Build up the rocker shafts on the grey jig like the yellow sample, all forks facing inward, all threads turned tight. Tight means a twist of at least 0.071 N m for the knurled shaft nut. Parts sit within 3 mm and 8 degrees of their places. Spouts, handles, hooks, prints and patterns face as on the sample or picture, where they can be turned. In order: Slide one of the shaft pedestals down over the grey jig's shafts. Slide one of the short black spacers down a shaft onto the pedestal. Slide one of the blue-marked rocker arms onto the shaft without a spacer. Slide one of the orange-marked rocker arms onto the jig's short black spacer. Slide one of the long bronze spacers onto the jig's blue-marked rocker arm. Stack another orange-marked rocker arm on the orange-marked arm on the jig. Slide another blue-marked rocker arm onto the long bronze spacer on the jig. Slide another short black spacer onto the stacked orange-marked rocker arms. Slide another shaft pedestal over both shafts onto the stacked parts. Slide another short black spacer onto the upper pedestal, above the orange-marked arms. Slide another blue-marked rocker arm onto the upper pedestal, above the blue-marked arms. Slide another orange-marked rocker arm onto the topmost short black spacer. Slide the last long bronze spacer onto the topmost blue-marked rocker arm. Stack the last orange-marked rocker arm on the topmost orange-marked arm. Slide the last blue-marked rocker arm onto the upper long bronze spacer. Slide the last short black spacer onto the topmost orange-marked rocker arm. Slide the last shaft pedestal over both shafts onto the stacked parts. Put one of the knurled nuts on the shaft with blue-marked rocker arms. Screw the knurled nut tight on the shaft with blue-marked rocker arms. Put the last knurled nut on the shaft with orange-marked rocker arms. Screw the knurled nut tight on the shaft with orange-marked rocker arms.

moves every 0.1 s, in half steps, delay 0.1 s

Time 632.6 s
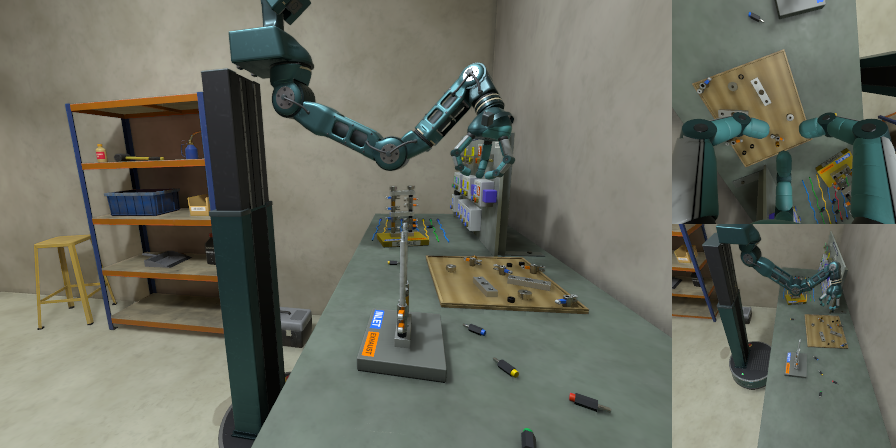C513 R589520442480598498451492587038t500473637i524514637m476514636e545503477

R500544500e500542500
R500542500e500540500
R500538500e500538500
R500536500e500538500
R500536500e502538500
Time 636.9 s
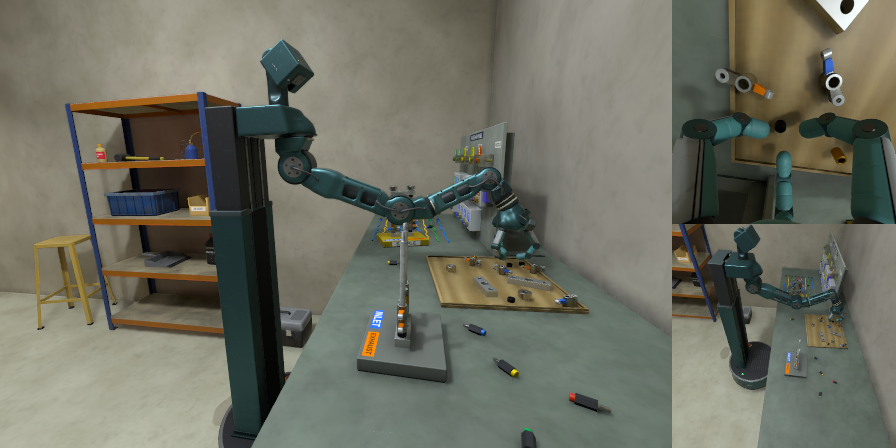C513 R630581473500600500414500551038t500473637i524514637m476514636e552544492

hold
hold
R498500500
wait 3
Rt500505500i495497500m504498500
hold
Rm504498500
Rt500503497i494496496m506496496
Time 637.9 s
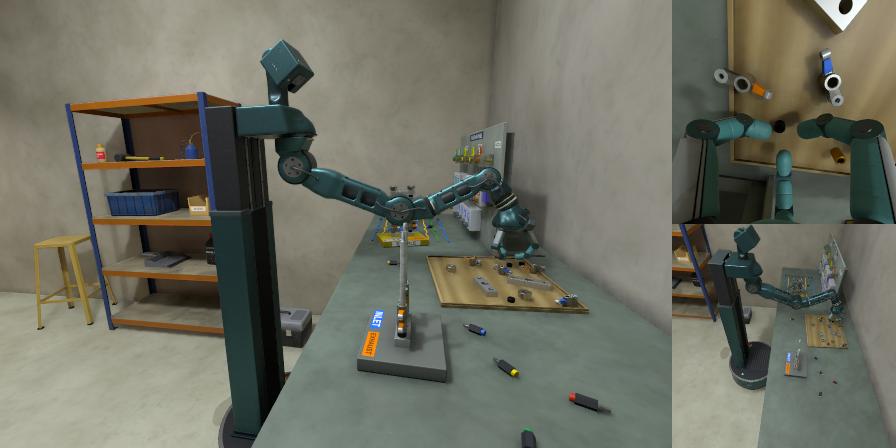C513 R629582473500600500414500551031t500477637i521512637m479512637e552545492

Rt500499500i499500500m502499500
Rt500501499i496498498m504498498
Rt500506497i491495495m508495495
Rt500500501i502501501m498501501
R502502500m496502503
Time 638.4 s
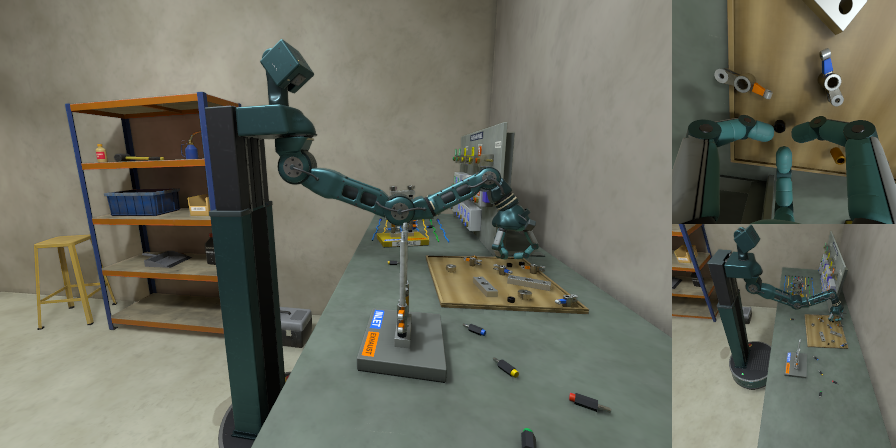C513 R629581473500600500414500551019t500480635i514508634m485509634e552545492

R506508501
R508516501
R504522501
R502524500
R500522500
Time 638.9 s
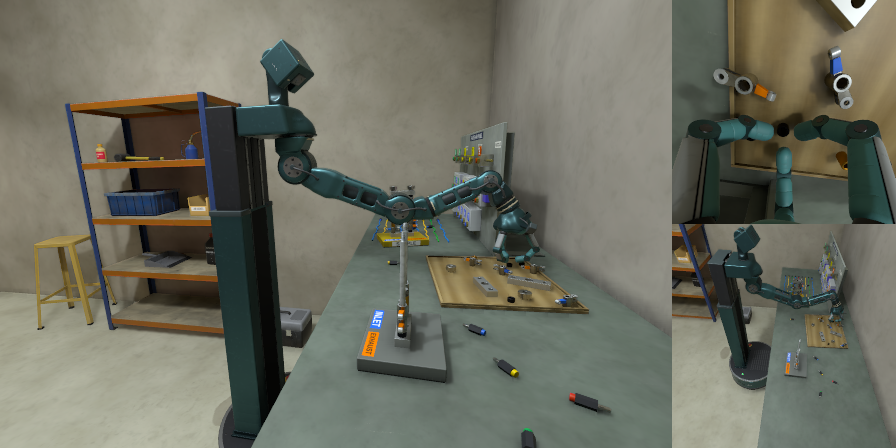C513 R630585473500600500414500551027t500478637i518511636m482511636e553544492

R500514500
hold
hold
hold
Rt500506500i496498500m504498500
hold
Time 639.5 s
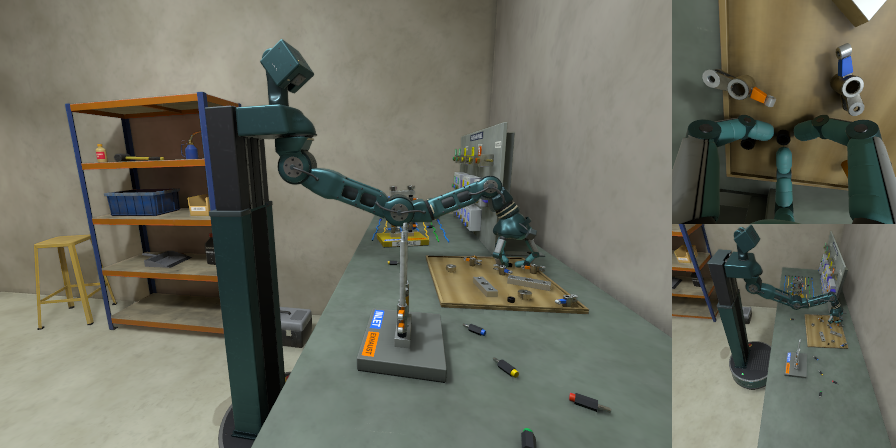C513 R631588473500600500414500551027t500478637i519511636m482511636e552546492

Rt500505500i496498500m504497500
Rt500504500i496498500m504497500
Rt500504500i496498500m504497500
Rt500504500i496498500m505497500
Rt500499500i499500500m501500500
